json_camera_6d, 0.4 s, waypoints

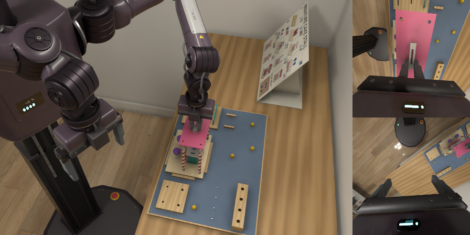R -165 80 716, 2 65 76, 70 -55 45, 110. L 66 30 1155, 3 65 76, 97 16 -17, 13. Base. Camera 1114, -2 -65 -76
{"right": {"position": [-0.165, 0.080, 0.716], "rotation": [-0.717, -0.522, 0.461, 0.697, -0.555, 0.455], "gripper": 0.110}, "left": {"position": [0.066, 0.030, 1.155], "rotation": [0.238, -0.741, 0.627, 0.971, 0.165, -0.175], "gripper": 0.013}, "base": [0.000, 0.000, 0.000]}

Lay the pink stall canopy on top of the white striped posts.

{"right": {"position": [-0.164, 0.080, 0.716], "rotation": [-0.717, -0.522, 0.462, 0.697, -0.555, 0.454], "gripper": 0.110}, "left": {"position": [0.066, 0.036, 1.163], "rotation": [0.239, -0.741, 0.628, 0.971, 0.165, -0.175], "gripper": 0.000}, "base": [0.000, 0.000, 0.000]}
